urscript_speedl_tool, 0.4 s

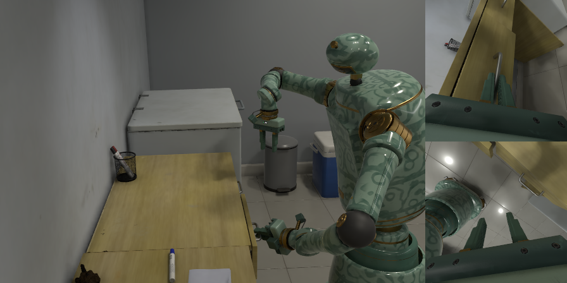R 199 609 1673, 0 100 1, -78 0 63, 40. L 134 811 1380, -65 25 72, 37 93 2, 9. Base. Camera 1482, -1 33 94, 100 3 0

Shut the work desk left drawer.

speedl(in_tool([0.000, 0.000, 0.000, 0.00, 0.00, 0.00]), a=5) # right
rq_move(162) # right
speedl(in_tool([-0.013, -0.007, 0.012, 0.00, 0.00, 0.00]), a=5) # left
rq_move(245) # left
set_base([0.000, 0.000, 0.000])
